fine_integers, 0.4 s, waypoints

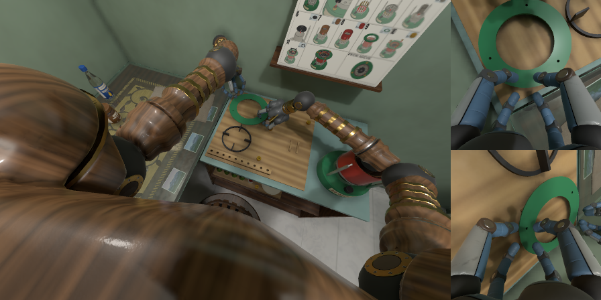R 702 7 820, 22 44 -87, 91 24 35, 50, tips 0 -35 179, 35 0 179, 0 34 179, -35 0 179. L 816 238 820, -22 -45 -87, -91 -23 35, 50, tips 0 35 179, 35 0 178, 0 -35 178, -35 0 178. Base. Camera 95 22 1556, 39 16 -91, 37 -93 0
70205,664,82033,-17262,-24054,-7758,4998,0,-3512,17882,3452,-37,17863,13,3446,17863,-3491,35,17854,81626,23829,81981,21263,-15334,1113,5014,0,3519,17869,3455,2,17848,0,-3455,17849,-3454,0,17849,0,0,0

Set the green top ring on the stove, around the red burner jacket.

70826,1864,80195,-17353,-23898,-7805,4959,0,-3544,17884,3434,-37,17885,13,3418,17879,-3449,35,17874,81294,22817,80276,21255,-15331,1108,5050,0,3523,17868,3486,2,17860,0,-3485,17861,-3485,0,17861,-1,4,2
